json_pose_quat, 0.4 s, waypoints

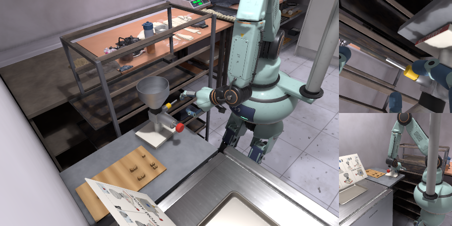R 337 -93 134, 14 -83 -54, 99 16 1, 73, tips 0 -69 147, 28 16 147, -27 16 146. Base. Camera 850 489 743, -44 -62 -65, -78 62 -6
{"arm": {"position": [0.337, -0.093, 0.134], "rotation": [0.367, 0.571, 0.668, -0.304], "gripper": 0.073, "thumb": [0.000, -0.069, 0.147], "index": [0.028, 0.016, 0.147], "middle": [-0.027, 0.016, 0.146]}, "base": [0.000, 0.000, 0.000]}

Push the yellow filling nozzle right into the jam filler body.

{"done": true}
